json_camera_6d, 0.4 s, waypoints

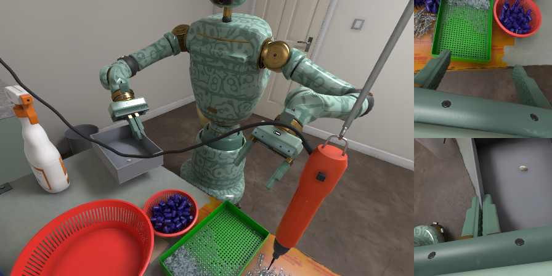R -211 -6 635, 42 91 -4, -72 31 -62, 3. L 112 82 480, -61 79 -6, -65 -46 60, 88. Camera 1177, 10 -84 -53
{"right": {"position": [-0.211, -0.006, 0.635], "rotation": [0.549, -0.293, -0.782, -0.721, 0.306, -0.621], "gripper": 0.003}, "left": {"position": [0.112, 0.082, 0.480], "rotation": [-0.451, -0.406, -0.795, -0.649, -0.462, 0.604], "gripper": 0.088}}

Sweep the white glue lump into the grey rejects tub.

{"right": {"position": [-0.241, 0.033, 0.631], "rotation": [0.546, -0.294, -0.785, -0.729, 0.294, -0.618], "gripper": 0.000}, "left": {"position": [0.112, 0.082, 0.480], "rotation": [-0.451, -0.409, -0.794, -0.648, -0.462, 0.606], "gripper": 0.088}}
